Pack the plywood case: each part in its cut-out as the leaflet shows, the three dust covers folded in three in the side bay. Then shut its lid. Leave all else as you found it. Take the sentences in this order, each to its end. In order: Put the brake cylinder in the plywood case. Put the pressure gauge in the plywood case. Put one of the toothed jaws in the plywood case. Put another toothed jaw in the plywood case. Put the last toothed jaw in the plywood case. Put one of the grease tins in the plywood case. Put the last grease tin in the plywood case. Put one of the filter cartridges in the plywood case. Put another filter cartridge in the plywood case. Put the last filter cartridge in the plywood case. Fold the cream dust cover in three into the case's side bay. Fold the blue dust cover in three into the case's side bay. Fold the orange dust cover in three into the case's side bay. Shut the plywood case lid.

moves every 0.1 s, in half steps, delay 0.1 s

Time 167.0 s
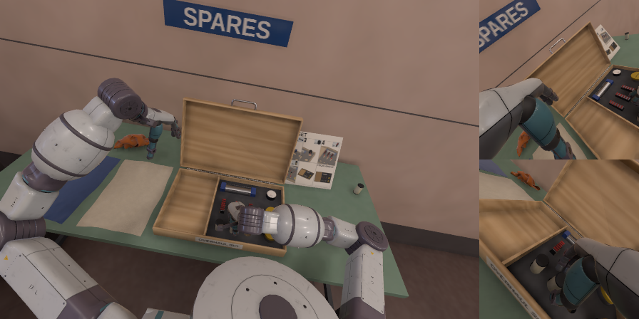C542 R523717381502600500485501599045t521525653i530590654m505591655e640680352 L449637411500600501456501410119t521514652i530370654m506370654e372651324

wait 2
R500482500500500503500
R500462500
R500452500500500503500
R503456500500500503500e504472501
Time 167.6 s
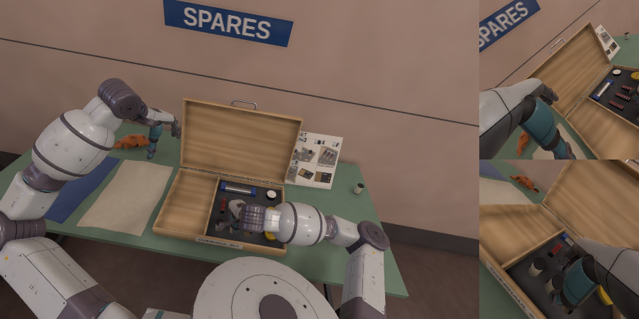C542 R523710381501600500485500599045t521525653i530590654m505591655e640678352 L449637411500600501456501410119t521514652i530370654m506370654e372651324

R519462501
R538468503
R548472502
R546474504
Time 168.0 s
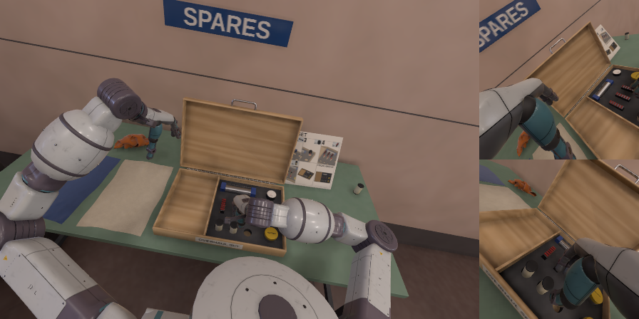C542 R529703381500600501485499599045t521525653i530590654m505591655e646674349 L449637411500600501456501410119t521514652i530370654m506370654e372651323

R529484501
hold
R500500500
R499500502
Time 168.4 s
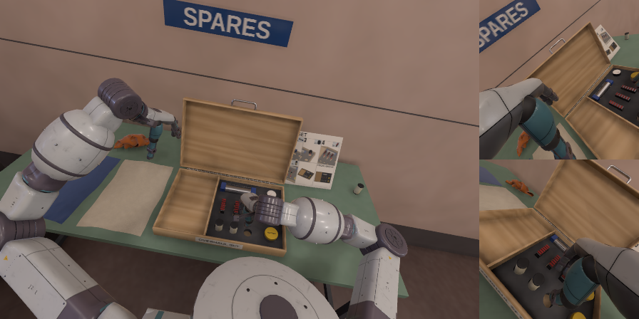C542 R533701382500600500485500599045t521525653i530590654m505591655e649673347 L449637411500600501456501410119t521514652i530370654m506370654e372651323

R508500503t500499500i500501500m500501499
R541500515t500496500i500505500m500504499
R577500526500502500500e565498448
R597500533499504502500e575496433
